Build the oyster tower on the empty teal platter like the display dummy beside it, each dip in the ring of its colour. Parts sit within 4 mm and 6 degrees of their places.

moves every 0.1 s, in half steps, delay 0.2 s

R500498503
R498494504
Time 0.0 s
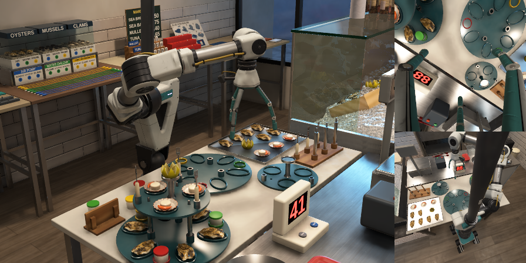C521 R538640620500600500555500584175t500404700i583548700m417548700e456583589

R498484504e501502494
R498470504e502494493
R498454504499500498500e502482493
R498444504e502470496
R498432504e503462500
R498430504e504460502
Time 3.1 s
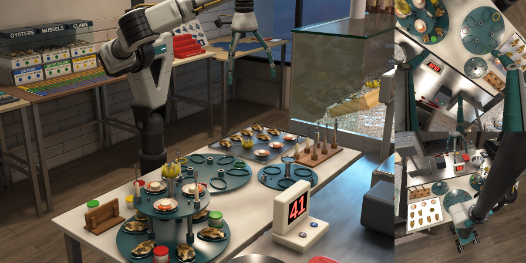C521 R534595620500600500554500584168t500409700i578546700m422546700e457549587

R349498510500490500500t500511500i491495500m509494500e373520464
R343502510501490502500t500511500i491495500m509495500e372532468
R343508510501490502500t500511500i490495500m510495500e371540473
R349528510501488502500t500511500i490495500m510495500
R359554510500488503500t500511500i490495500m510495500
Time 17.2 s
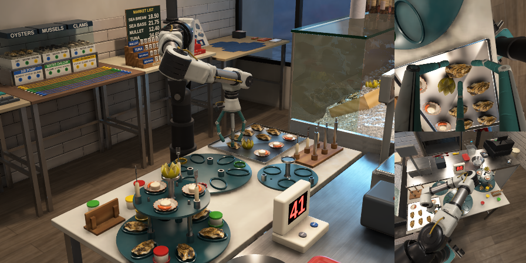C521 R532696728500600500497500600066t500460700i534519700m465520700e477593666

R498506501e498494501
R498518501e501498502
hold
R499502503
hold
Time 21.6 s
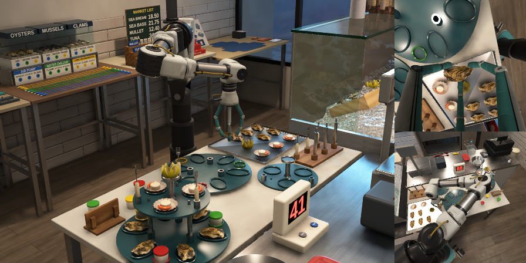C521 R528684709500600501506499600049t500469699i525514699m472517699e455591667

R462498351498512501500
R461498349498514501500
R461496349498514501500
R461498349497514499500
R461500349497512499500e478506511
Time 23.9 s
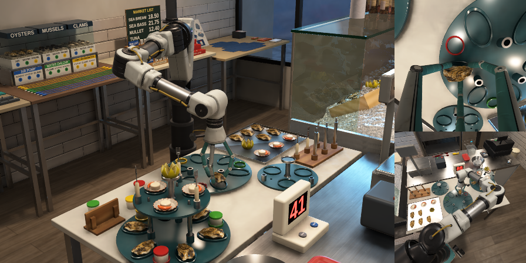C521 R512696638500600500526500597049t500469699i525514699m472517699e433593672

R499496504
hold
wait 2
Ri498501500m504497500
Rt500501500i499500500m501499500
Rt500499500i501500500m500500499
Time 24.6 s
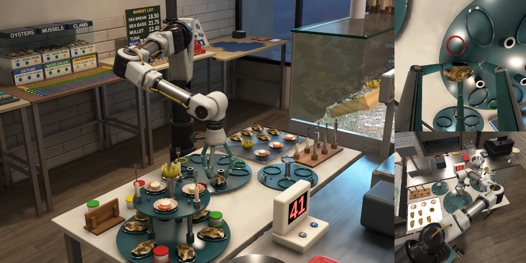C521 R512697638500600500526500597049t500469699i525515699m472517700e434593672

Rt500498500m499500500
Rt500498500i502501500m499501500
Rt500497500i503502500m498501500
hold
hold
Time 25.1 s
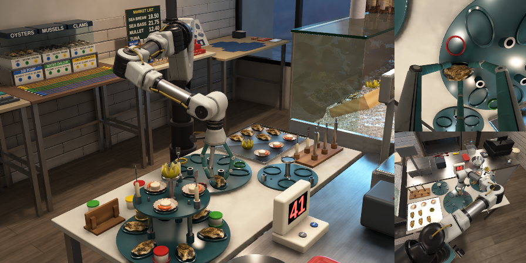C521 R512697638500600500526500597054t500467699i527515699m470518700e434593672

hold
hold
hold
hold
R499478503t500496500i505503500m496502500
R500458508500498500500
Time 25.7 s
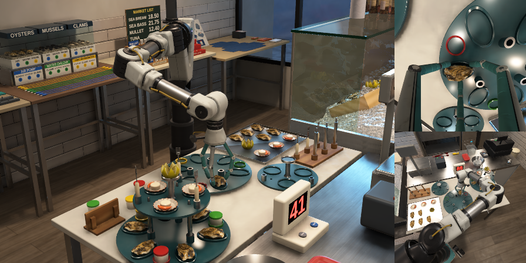C521 R512697638500600500526500597057t500465699i529517699m468519700e434593672

R507440536500494500500t500497500
R514436571500490500500m500499500e481502508
R522452611500486500500m501499500e485504507
R530474637500484500500e492502502
R532490651501482502500e510502497
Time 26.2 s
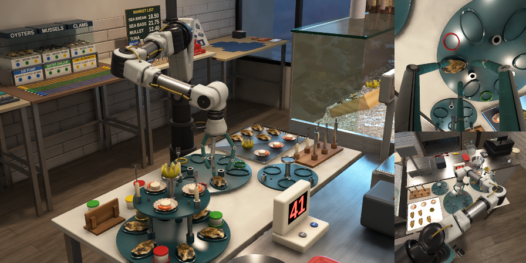C521 R513688645500600500522500598066t500461699i534519699m465520700e431593673

R534496657501482502500
R537496658500480500500
R535498659502480499500
R535498659502478499500
R534498657502478499500
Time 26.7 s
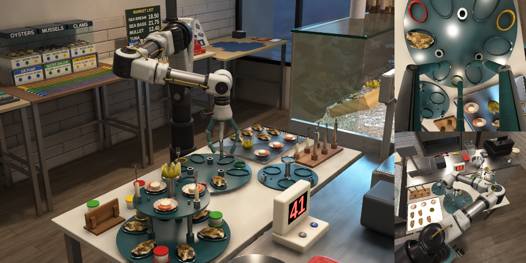C521 R521686676500600499509501600066t500461699i534519699m465520700e433593672

R535498659502478499500
R533498659503478501500
R533498659503478501500
R533498659501478502500
R534498657500480500500e665494497
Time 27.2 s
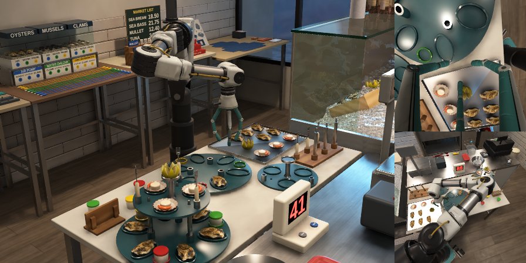C521 R528686710500600499493501600066t500461699i534519699m465520700e451591667

R534502655502482499500e676492514
R531514645502484499500
R525528628502484499500
R518540591502488499500
R508544552502492499500
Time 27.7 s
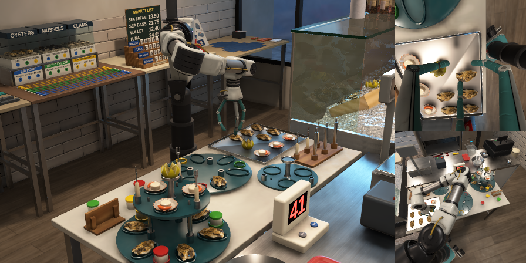C521 R535688742500600499479501598066t500461699i534519699m465520700e489590668

R500532521
R498516507
hold
hold
hold
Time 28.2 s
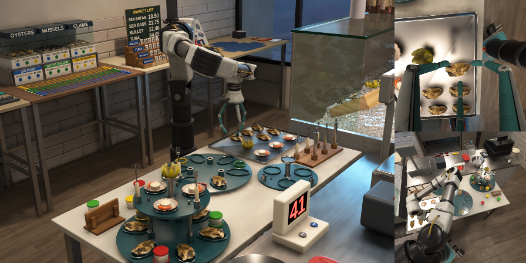C521 R537695751500600500474500597066t500461699i534519699m465520700e505594673

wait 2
R499512503
R501528504
R499538504
R499538503e503512503
R499526503
hold
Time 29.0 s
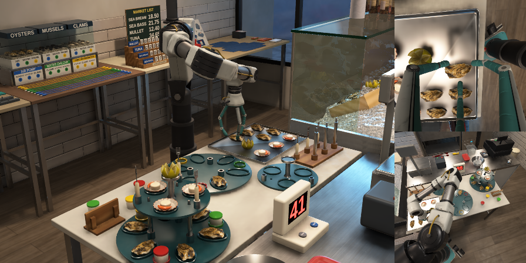C521 R537699751500600500474500597066t500461699i534519699m465520700e506596674

hold
hold
hold
Rt500505500i495497500m505497500
Rt500511500i490495500m510494500
Rt500504499i495498499m505497499
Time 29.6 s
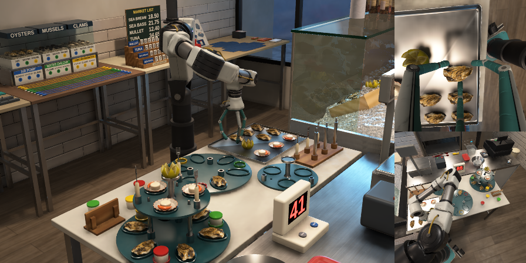C521 R537702751500600500474500597065t500461699i534519699m466520700e507597674

Rt500504499i495497499m505497499
Rt500504500i496498500m505497499
Ri496498500
Rt500503500
Rm504496499
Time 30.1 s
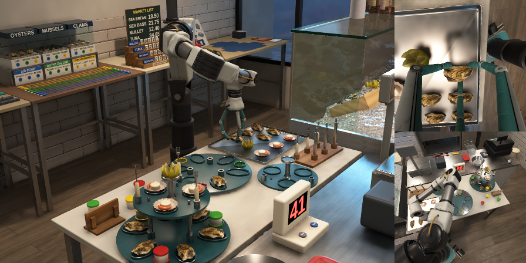C521 R537702751500600500474500597049t500469699i525515699m472516699e507597674

R497488503
R497470503
R495448491499488498500
R493426471500470500500
R485426438498446501500
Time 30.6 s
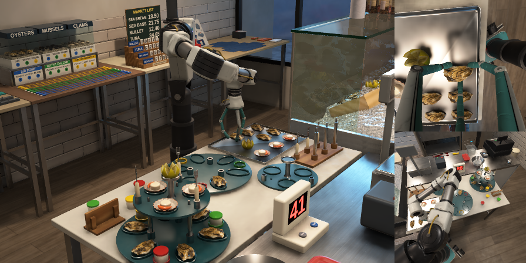C521 R537700751500600500474500597048t500469700i525514699m472516700e507596674

R478442402498428501500
R471466375500414500500
R468484363500406500500
R469492361500402500500
R468496363498400501500
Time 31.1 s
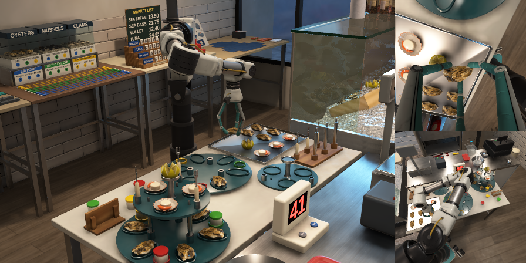C521 R534688733500600500435500576048t500469700i525514699m472516700e485590667

R470498363498400501500
R469498361498400501500i498501499m503496499
R471504367498406501500e392512523
R474516376497416499500
R479528406497432499500
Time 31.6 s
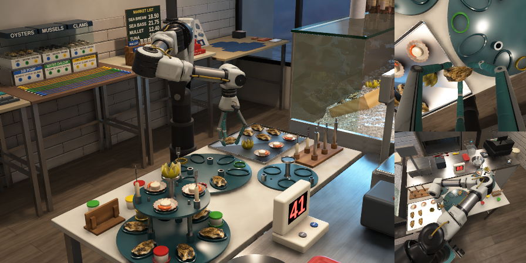C521 R528688703500600501401500514048t500469700i524515699m472516700e452591667

R486538442498452501500
R492534473498472501500
R498520492
hold
hold
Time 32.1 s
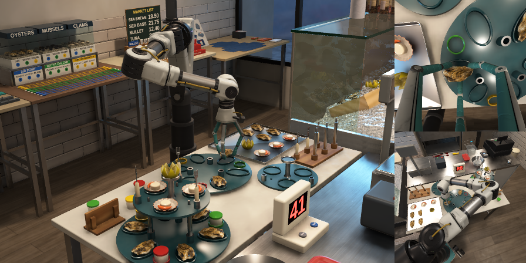C521 R524694686500600500403500474048t500470700i524515699m471516700e442593669

hold
hold
Ri499499500m505497499
hold
hold
R499506503
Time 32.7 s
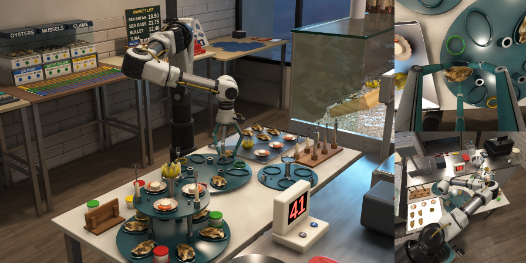C521 R524695686500600500404500474048t500470700i525515699m472516700e442593669

R501514502
R501514502
hold
hold
hold
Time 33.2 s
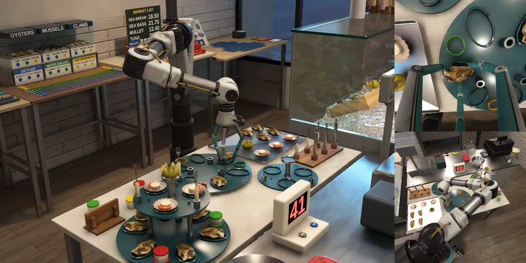C521 R525697686500600500404500474048t500470700i525515699m472516700e443593669

Ri499500500m503497499
Rt500501500m501499500
Rt500499500i501500500m499500500
Rt500498500i501501500m499501500
Rt500498500i502501500m498501500
Rt500497500i503502500m498501500
Rm498501500
hold
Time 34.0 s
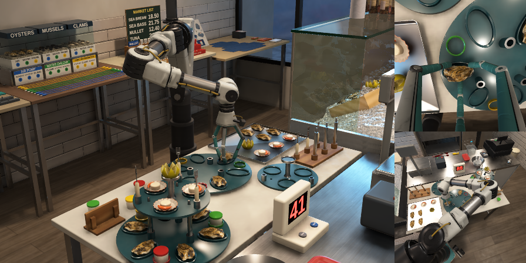C521 R525697686500600500404500474053t500468700i526515699m470518700e444593669

hold
hold
hold
hold
R499476503t500495500i505503500m497502500
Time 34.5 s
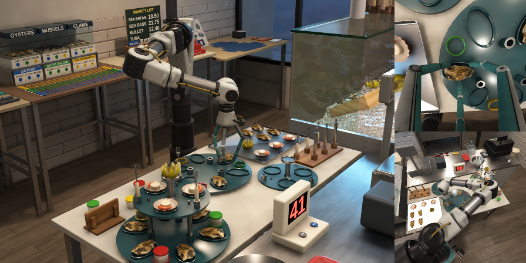C521 R525697686500600500404500474057t500465700i528517699m468519700e444593669

R500454508500502500500m498501500
R519436534500520500500
R539436565500540500500
R566454599500564500500i501500501
R582476623500578500500
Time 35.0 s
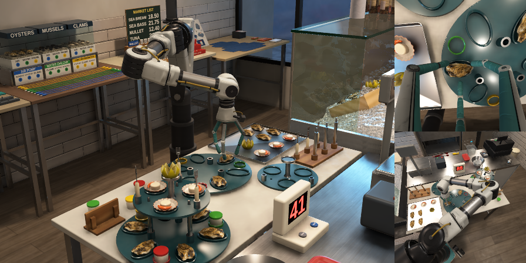C521 R525692687500600500403500477065t500461700i533519699m466520700e443593669

R590492635500590500500
R592496641500596500500
R592496641502600499500e676482508
R590498642502600499500e678480526
R591498639501598497500
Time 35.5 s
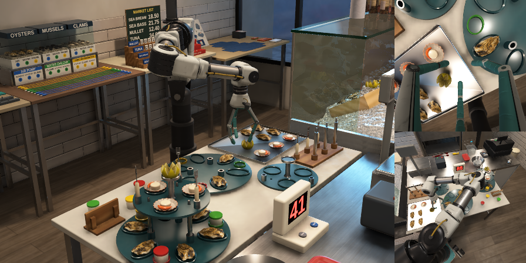C521 R542686711500600499405500531066t500461700i534520700m466520700e471590666

R589500638499596498500
R583512631499588498500
R572528618502576499500e631516564
R551542583502556499500
R528546548501538497500
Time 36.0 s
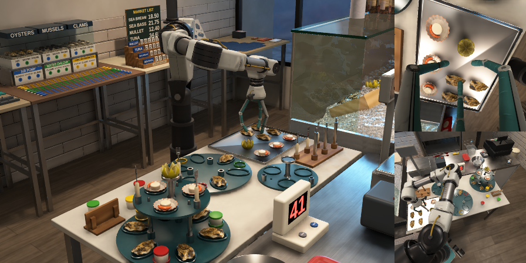C521 R561687740500600499448501585066t500461700i534520700m466520700e509588675

R510534518
hold
hold
hold
R497498503500500500500
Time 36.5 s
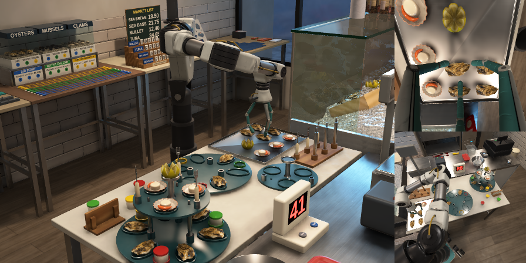C521 R569695751500600500473500596066t500461700i534520700m466520700e522591682

hold
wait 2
R501514504500502500500
R503528503
R501540504
R501538502
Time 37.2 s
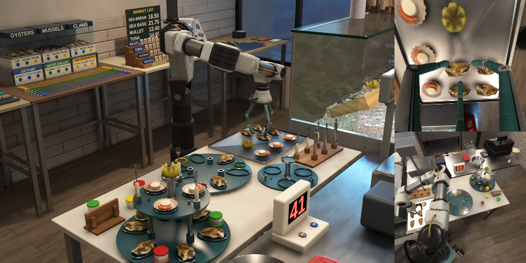C521 R569696751500600500474500596066t500461700i534520700m466520700e522592682

R499526503
hold
hold
hold
Rt500506500i495497500m505497500
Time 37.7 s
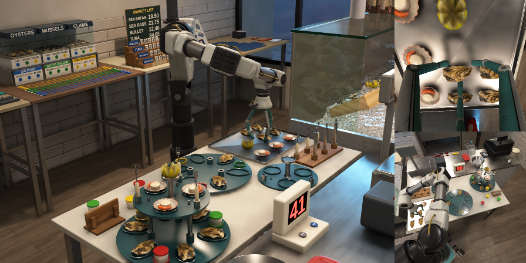C521 R569702751500600500474500597066t500461700i534519700m466520700e523595683

Rt500511500i490495500m510494500
Rt500504499i494497499m505497499
Rt500503499i495497499m505497499
Rt500504499i496498499m505497499
hold
hold
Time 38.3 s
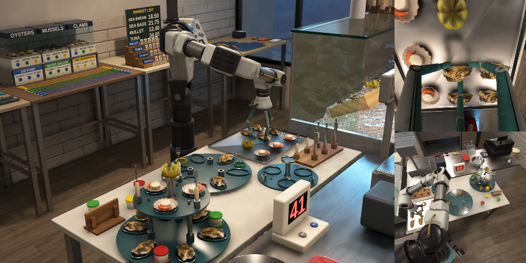C521 R569702751500600500474500597051t500468699i527515699m472516699e523596683

hold
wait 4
R499488503
R499468503
R493438498500490500500
R479408488500474500500
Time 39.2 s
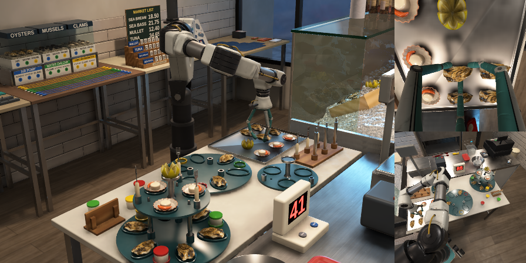C521 R569702751500600500474500597048t500470699i525514699m473517699e523595683

R454408468500450500500i497500500m504496499e434452458
R423430442498424501500
R402462426498406501500
R390484417499396503500
R393494418501394502500
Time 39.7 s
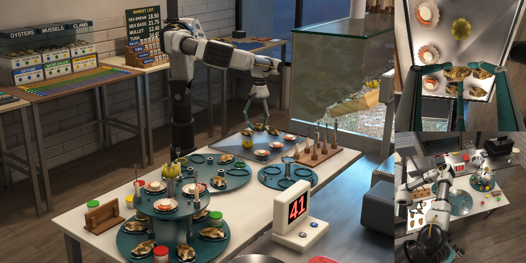C521 R563687746501600500451500587047t500470699i524514699m473516699e514588677

R397496423501392502500
R400498426498392501500
R400498428498392501500
R400498428498392501500
R402496426498392501500
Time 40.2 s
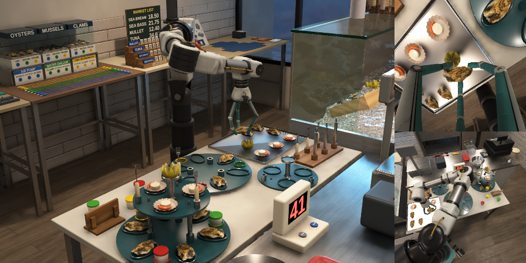C521 R541685728500600500404500529047t500470699i524514699m473516699e482588667

R402496426498392501500
R399496425498392501500e314526541
R396498421499392503500e314530556
R392498421501392502500e318528574
R394510422501394502500e338518580
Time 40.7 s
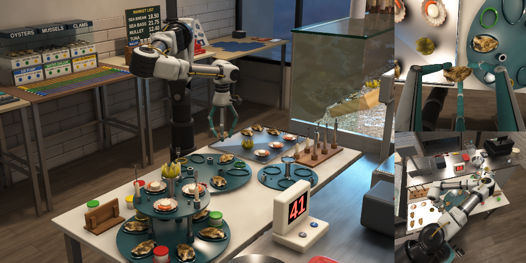C521 R520685712501600500412500452047t500470699i524514699m473516699e445592669

R400526426500402500500
R423542442498422501500
R454552466498452501500
R483544486
R497526499
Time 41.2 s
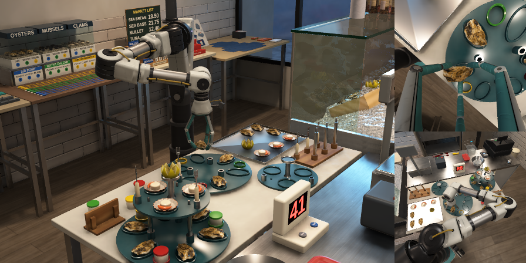C521 R499689695501600501466501406047t500470699i524514699m473516699e413595683

hold
R501500504
hold
hold
hold
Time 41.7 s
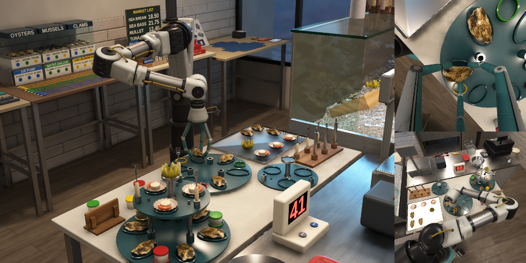C521 R496695693500600500475500403047t500470699i524514699m473516699e413594684

hold
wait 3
R503498501
hold
hold
hold
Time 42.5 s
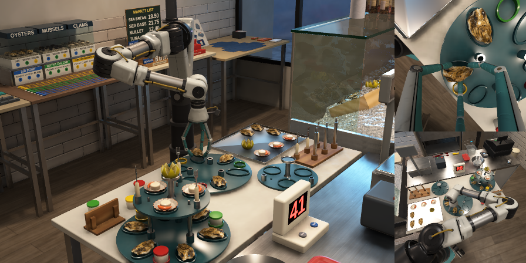C521 R497695693500600500475500403047t500470699i524514699m473516699e413594683

hold
R501506504
R501514504e504506499
R501514504e502508499
hold
hold
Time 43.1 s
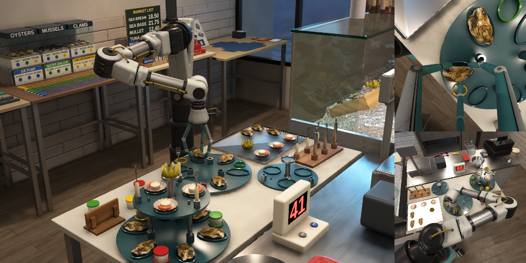C521 R497697693500600500475500403047t500470699i524514699m473516699e414594683

Rt500502500i499501500
hold
hold
Rt500501500i499500500m502498500
Rt500500499i500499500m500500501
Rt500499500i501500500m499500500
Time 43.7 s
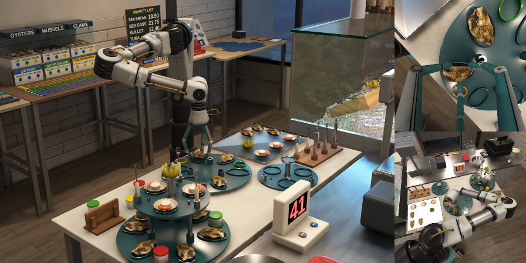C521 R497697693500600500475500403048t500469699i524515699m473516699e414595683

Rt500498500i502501500m499501499
Rt500497500i502502500m498501499
Rt500497500i503502500m498501500
Rt500499500
hold
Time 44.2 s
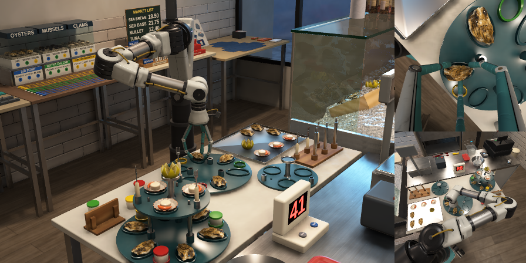C521 R497697693500600500475500403054t500466699i527516699m470518700e414595683

hold
hold
hold
R501476502t500496500i505503500m496502500
R504454507t500495500i506503500m497501500
R522438531500492500500
